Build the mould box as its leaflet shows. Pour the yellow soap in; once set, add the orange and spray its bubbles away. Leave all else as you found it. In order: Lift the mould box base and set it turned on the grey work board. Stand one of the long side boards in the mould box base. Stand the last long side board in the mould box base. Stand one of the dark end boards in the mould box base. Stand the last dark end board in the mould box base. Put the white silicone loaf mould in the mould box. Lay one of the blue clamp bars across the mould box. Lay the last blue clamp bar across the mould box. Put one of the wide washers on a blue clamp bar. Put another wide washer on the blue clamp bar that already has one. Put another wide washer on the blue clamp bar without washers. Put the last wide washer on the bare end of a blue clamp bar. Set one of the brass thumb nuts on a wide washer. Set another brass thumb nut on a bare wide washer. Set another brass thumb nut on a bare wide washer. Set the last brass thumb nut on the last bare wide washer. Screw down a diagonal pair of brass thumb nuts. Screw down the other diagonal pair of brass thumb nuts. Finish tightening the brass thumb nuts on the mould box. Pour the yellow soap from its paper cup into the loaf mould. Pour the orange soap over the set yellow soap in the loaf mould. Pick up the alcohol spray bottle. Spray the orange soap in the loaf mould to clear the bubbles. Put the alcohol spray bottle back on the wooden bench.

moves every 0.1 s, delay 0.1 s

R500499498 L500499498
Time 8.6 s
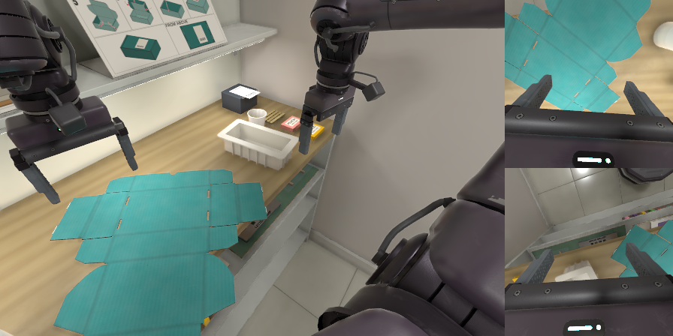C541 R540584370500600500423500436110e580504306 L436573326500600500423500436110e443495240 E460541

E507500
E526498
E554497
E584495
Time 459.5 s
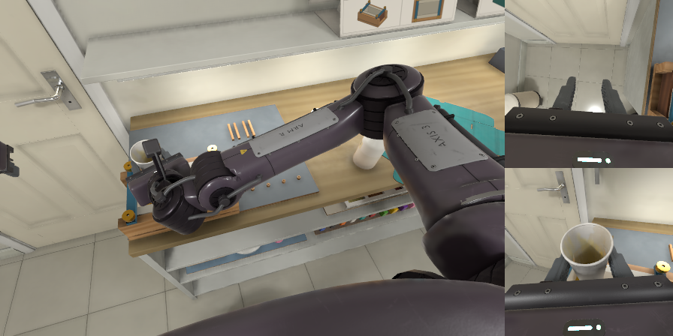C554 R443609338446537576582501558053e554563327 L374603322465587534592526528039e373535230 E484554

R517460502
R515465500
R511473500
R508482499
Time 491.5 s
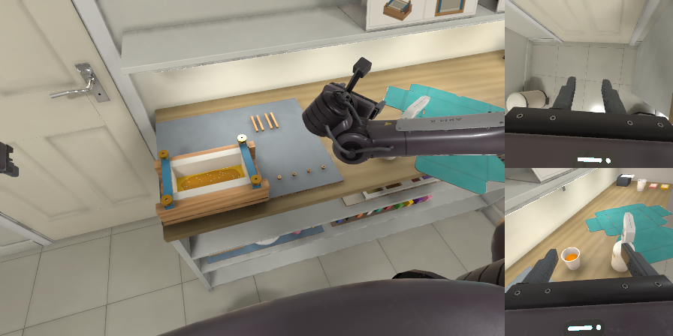C554 R569599379563534570575500433096e607555304 L374603322465587534592526528039e372535230 E484554

hold
hold
hold
hold
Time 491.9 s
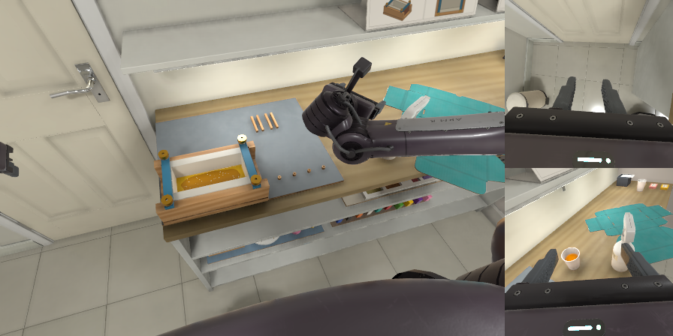C554 R569599379563534570575500433096e607555304 L374603322465587534592526528039e372535230 E484554

hold
hold
hold
hold
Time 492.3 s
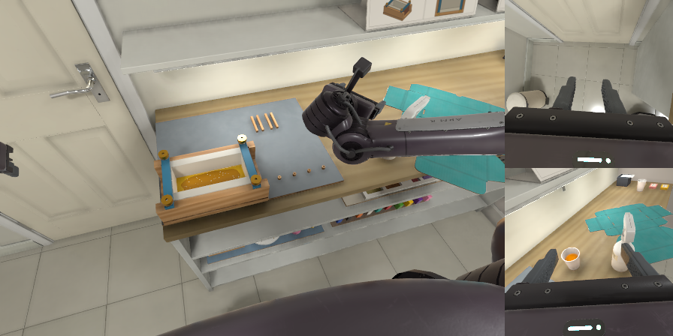C554 R569599379563534570575500433096e607555304 L374603322465587534592526528039e372535230 E484554

hold
hold
hold
hold
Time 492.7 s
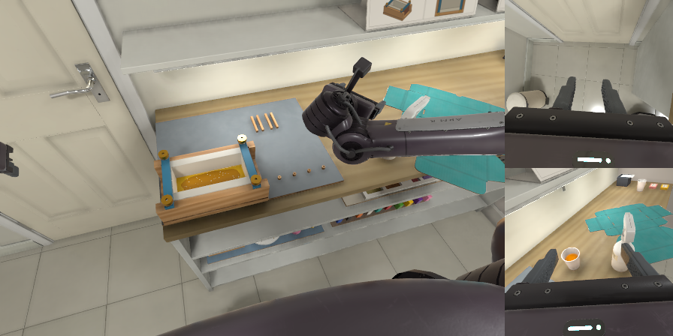C554 R569599379563534570575500433096e607555304 L374603322465587534592526528039e372535230 E484554

hold
hold
hold
hold
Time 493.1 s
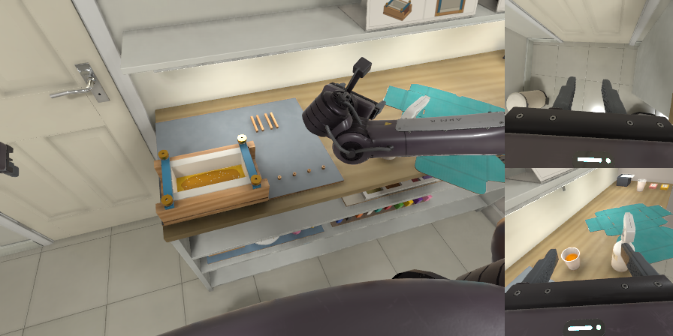C554 R569599379563534570575500433096e607555304 L374603322465587534592526528039e372535230 E484554

hold
hold
hold
hold
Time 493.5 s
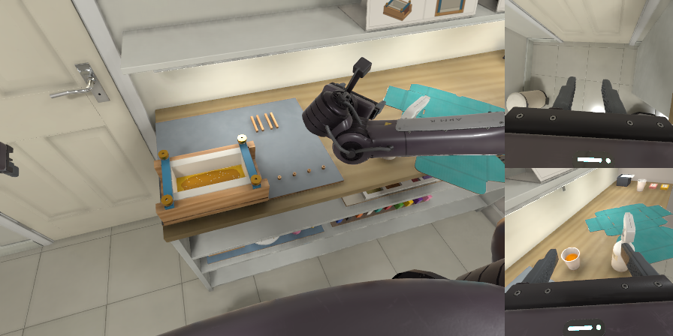C554 R569599379563534570575500433096e607555304 L374603322465587534592526528039e372535230 E484554

hold
hold
hold
hold
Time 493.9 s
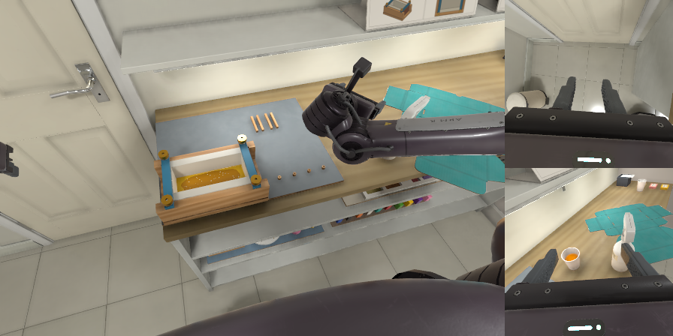C554 R569599379563534570575500433096e607555304 L374603322465587534592526528039e372535230 E484554

hold
hold
hold
hold
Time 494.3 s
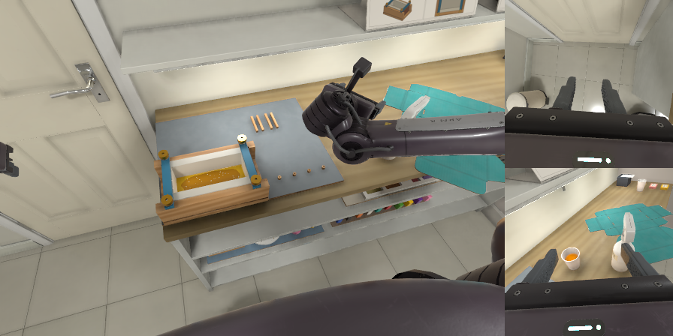C554 R569599379563534570575500433096e607555304 L374603322465587534592526528039e372535230 E484554

hold
hold
hold
hold
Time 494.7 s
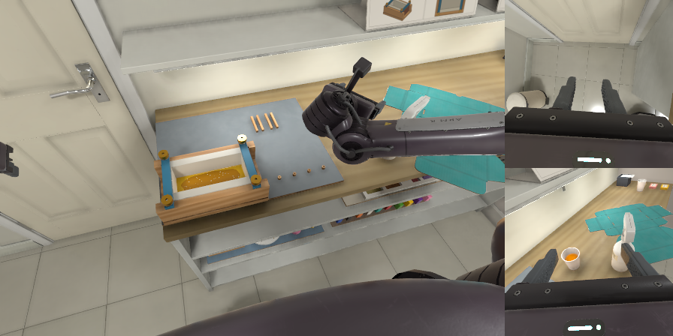C554 R569599379563534570575500433096e607555304 L374603322465587534592526528039e372535230 E484554

hold
hold
hold
hold
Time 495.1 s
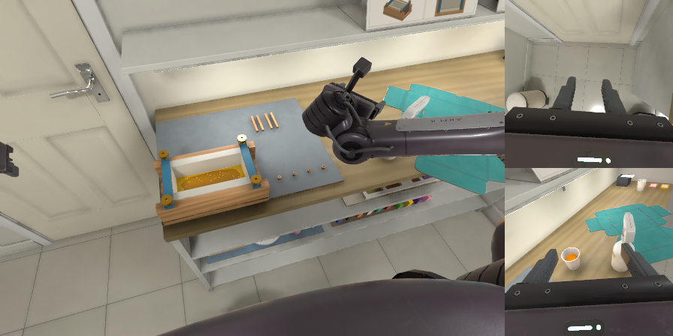C554 R569599379563534570575500433096e607555304 L374603322465587534592526528039e372535230 E484554

hold
hold
hold
hold
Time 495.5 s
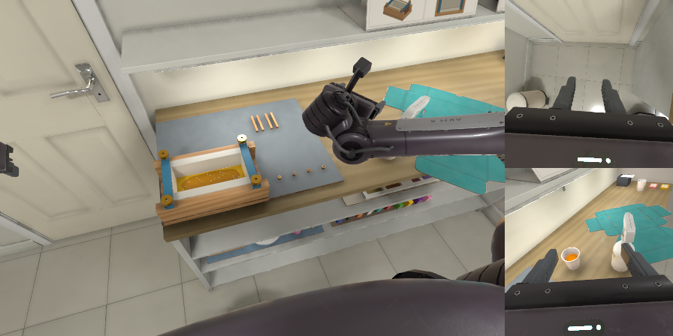C554 R569599379563534570575500433096e607555304 L374603322465587534592526528039e372535230 E484554

hold
hold
hold
hold
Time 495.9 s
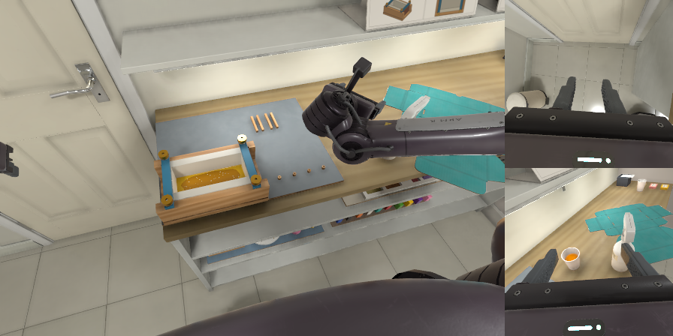C554 R569599379563534570575500433096e607555304 L374603322465587534592526528039e372535230 E484554

hold
hold
hold
hold
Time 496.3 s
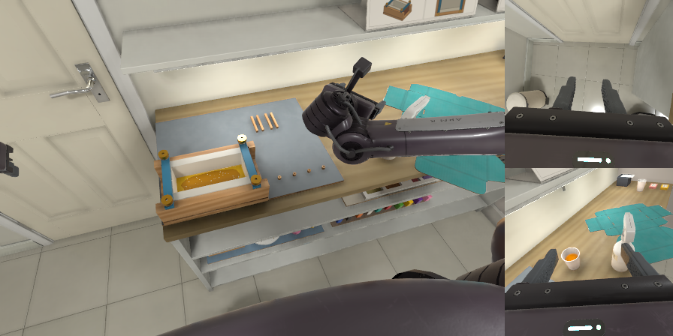C554 R569599379563534570575500433096e607555304 L374603322465587534592526528039e372535230 E484554

hold
hold
hold
hold
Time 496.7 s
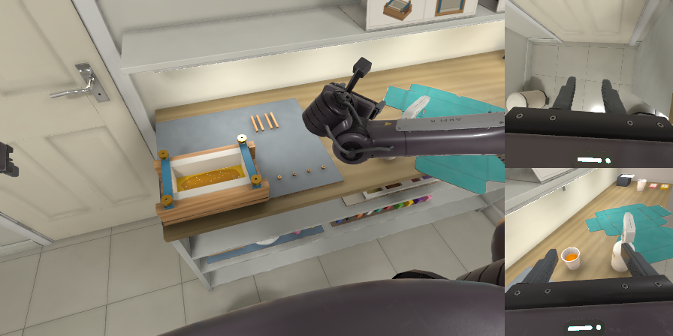C554 R569599379563534570575500433096e607555304 L374603322465587534592526528039e372535230 E484554

hold
hold
hold
hold
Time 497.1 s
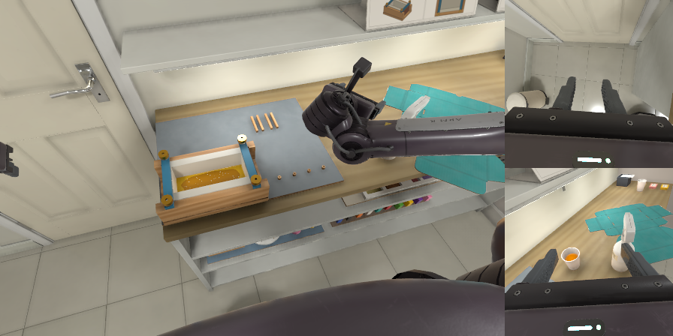C554 R569599379563534570575500433096e607555304 L374603322465587534592526528039e372535230 E484554

hold
hold
hold
hold
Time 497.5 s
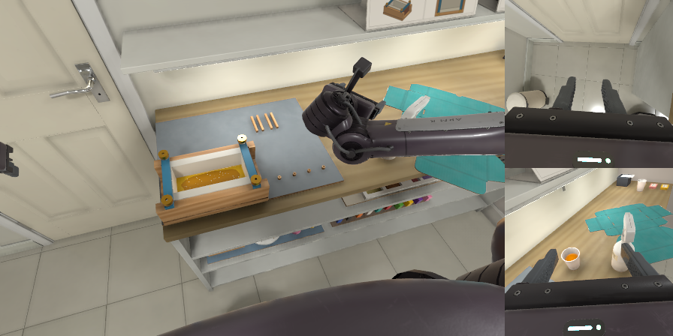C554 R569599379563534570575500433096e607555304 L374603322465587534592526528039e372535230 E484554

hold
hold
hold
hold
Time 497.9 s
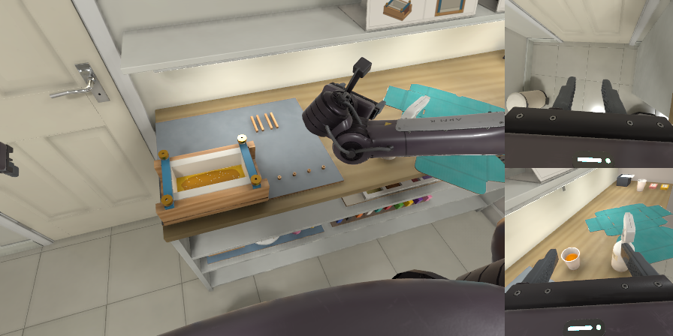C554 R569599379563534570575500433096e607555304 L374603322465587534592526528039e372535230 E484554

hold
hold
hold
hold
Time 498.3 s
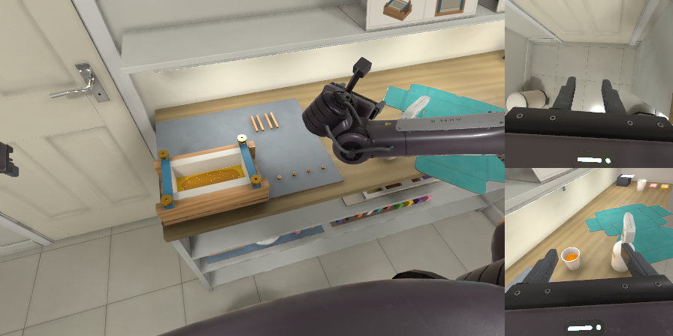C554 R569599379563534570575500433096e607555304 L374603322465587534592526528039e372535230 E484554

hold
hold
hold
hold
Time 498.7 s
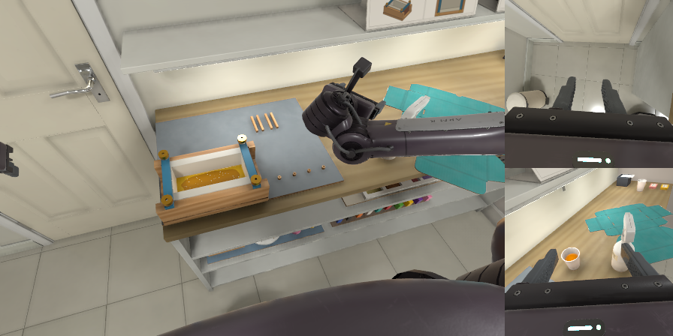C554 R569599379563534570575500433096e607555304 L374603322465587534592526528039e372535230 E484554

hold
hold
hold
hold
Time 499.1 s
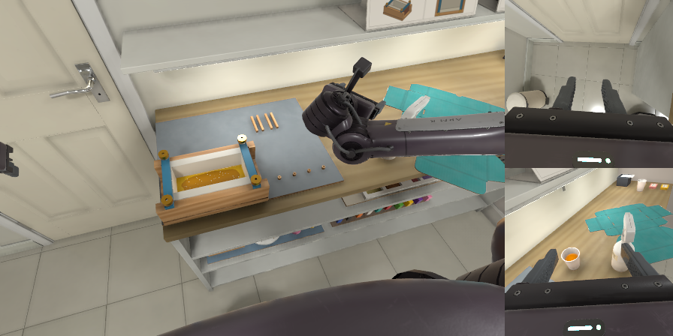C554 R569599379563534570575500433096e607555304 L374603322465587534592526528039e372535230 E484554

hold
hold
hold
hold
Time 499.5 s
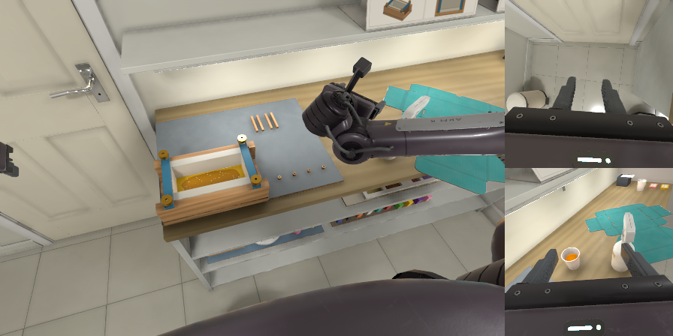C554 R569599379563534570575500433096e607555304 L374603322465587534592526528039e372535230 E484554

hold
hold
hold
hold
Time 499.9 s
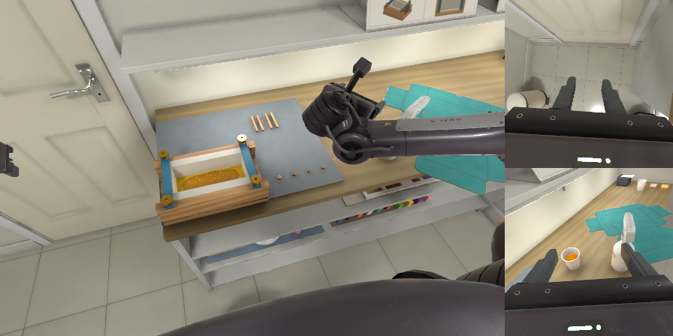C554 R569599379563534570575500433096e607555304 L374603322465587534592526528039e372535230 E484554

hold
hold
hold
hold
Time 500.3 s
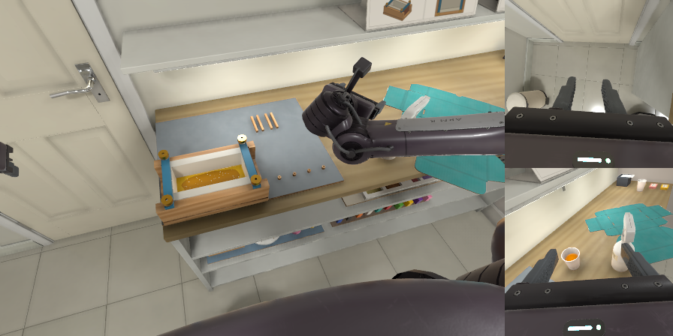C554 R569599379563534570575500433096e607555304 L374603322465587534592526528039e372535230 E484554

hold
hold
hold
hold
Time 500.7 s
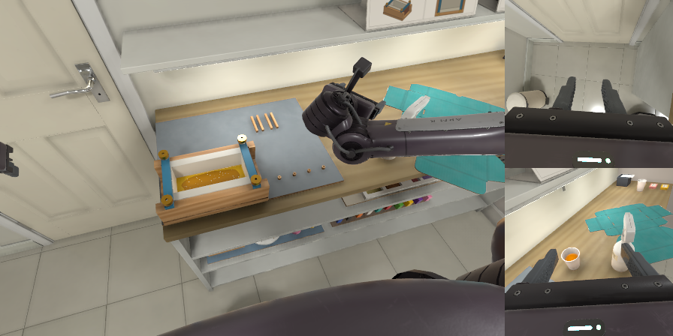C554 R569599379563534570575500433096e607555304 L374603322465587534592526528039e372535230 E484554

hold
hold
hold
hold
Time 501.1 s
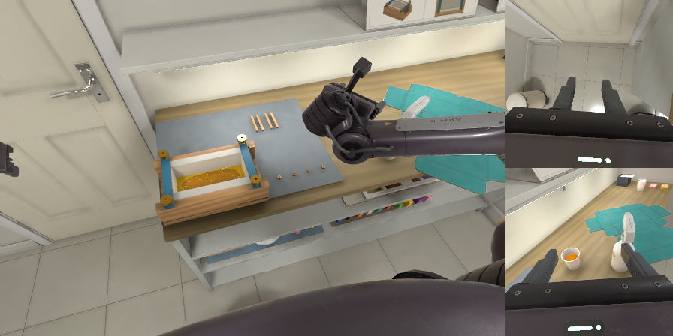C554 R569599379563534570575500433096e607555304 L374603322465587534592526528039e372535230 E484554

hold
hold
hold
hold
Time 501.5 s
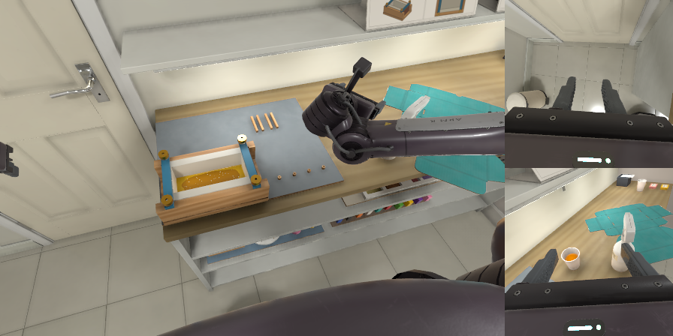C554 R569599379563534570575500433096e607555304 L374603322465587534592526528039e372535230 E484554

hold
hold
hold
hold
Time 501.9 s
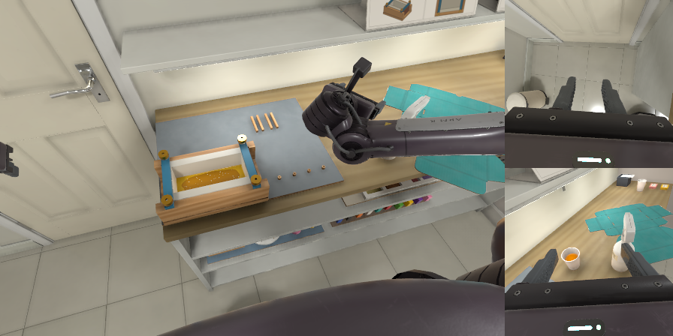C554 R569599379563534570575500433096e607555304 L374603322465587534592526528039e372535230 E484554

hold
hold
hold
hold
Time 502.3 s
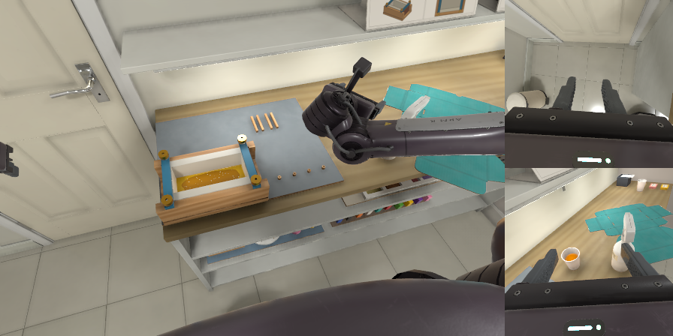C554 R569599379563534570575500433096e607555304 L374603322465587534592526528039e372535230 E484554

hold
hold
hold
hold
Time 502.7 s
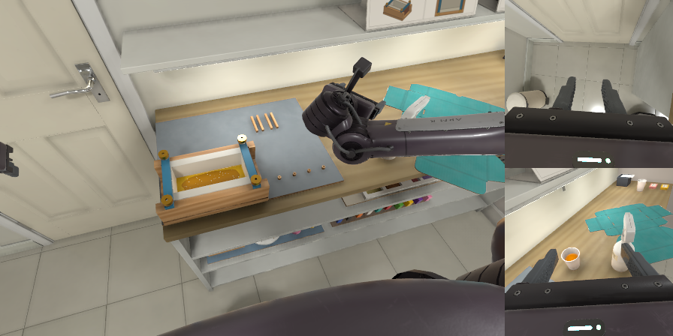C554 R569599379563534570575500433096e607555304 L374603322465587534592526528039e372535230 E484554

hold
hold
hold
hold
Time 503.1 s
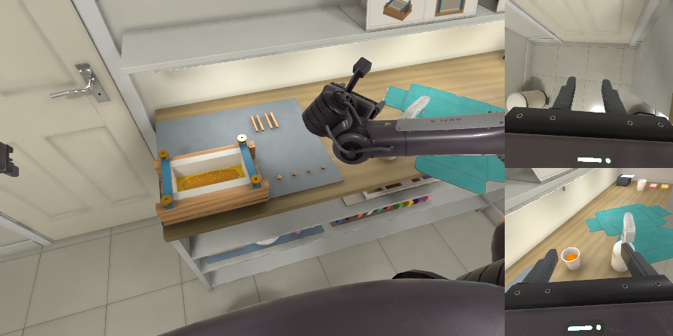C554 R569599379563534570575500433096e607555304 L374603322465587534592526528039e372535230 E484554

hold
hold
hold
hold
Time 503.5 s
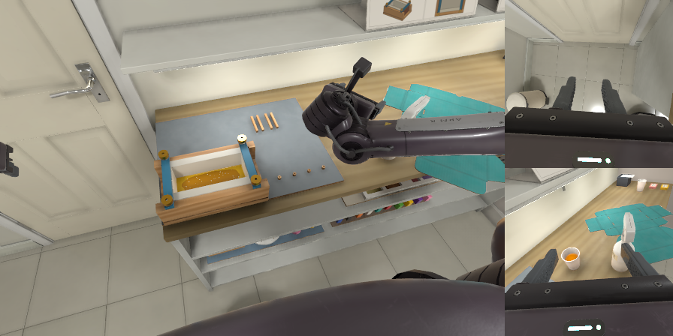C554 R569599379563534570575500433096e607555304 L374603322465587534592526528039e372535230 E484554

hold
hold
hold
hold
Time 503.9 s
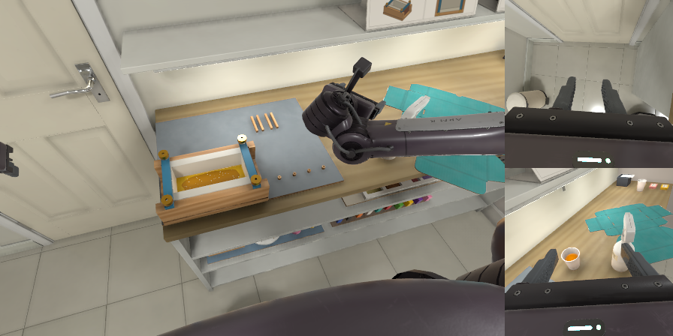C554 R569599379563534570575500433096e607555304 L374603322465587534592526528039e372535230 E484554

hold
hold
hold
hold
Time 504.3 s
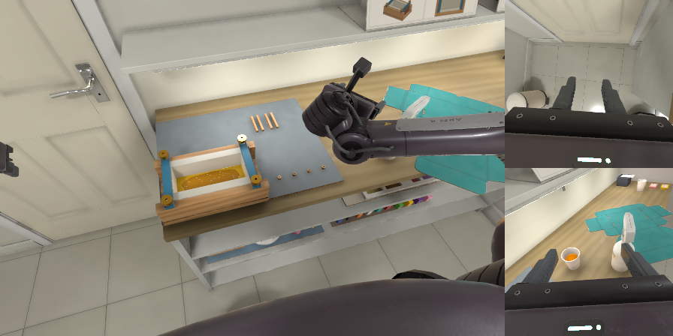C554 R569599379563534570575500433096e607555304 L374603322465587534592526528039e372535230 E484554

hold
hold
hold
hold
